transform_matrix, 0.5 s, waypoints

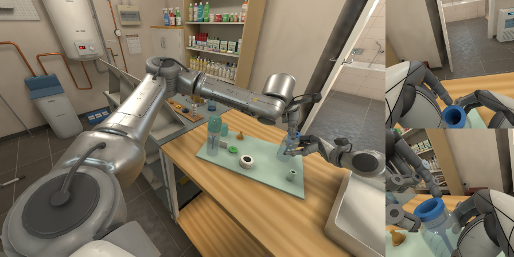R 724 63 79, -13 80 -58, 99 17 2, 49, tips 13 18 134, 25 83 136, 7 84 135, -11 80 131. L 724 67 159, 7 -41 -91, -99 -15 0, 27, tips 13 -19 134, 16 -78 136, 7 -48 68, -11 -47 60. Base. Camera 123 58 500, 61 54 -58, 66 -75 0
right matrix: -0.112 0.986 -0.126 0.724 0.571 0.168 0.803 0.063 0.813 0.018 -0.582 0.079; gripper: 0.049; thumb: 0.013 0.018 0.134; index: 0.025 0.083 0.136; middle: 0.007 0.084 0.135; ring: -0.011 0.080 0.131
left matrix: 0.139 -0.988 0.067 0.724 -0.901 -0.154 -0.406 0.067 0.412 -0.004 -0.911 0.159; gripper: 0.027; thumb: 0.013 -0.019 0.134; index: 0.016 -0.078 0.136; middle: 0.007 -0.048 0.068; ring: -0.011 -0.047 0.060
base: 0.000 0.000 0.000

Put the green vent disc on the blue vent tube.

right matrix: -0.114 0.986 -0.125 0.723 0.572 0.168 0.803 0.062 0.813 0.020 -0.583 0.077; gripper: 0.034; thumb: 0.010 0.034 0.132; index: 0.024 0.074 0.134; middle: 0.007 0.077 0.133; ring: -0.011 0.079 0.130
left matrix: 0.133 -0.991 0.031 0.685 -0.977 -0.136 -0.164 0.137 0.167 -0.009 -0.986 0.156; gripper: 0.052; thumb: 0.011 -0.004 0.134; index: 0.016 -0.096 0.136; middle: 0.007 -0.047 0.079; ring: -0.011 -0.044 0.070
base: 0.000 0.000 0.001
